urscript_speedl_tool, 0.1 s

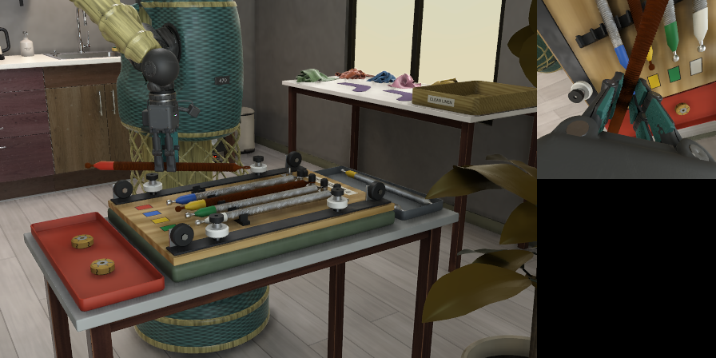R -250 377 1374, 1 100 1, -10 1 -99, 21. Base. Camera 556, 0 29 96, 100 1 0

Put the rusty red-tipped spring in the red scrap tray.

speedl(in_tool([-0.123, 0.187, -0.003, -0.05, 0.05, 0.75]), a=5)
rq_move(255)
set_base([0.000, 0.000, 0.00])
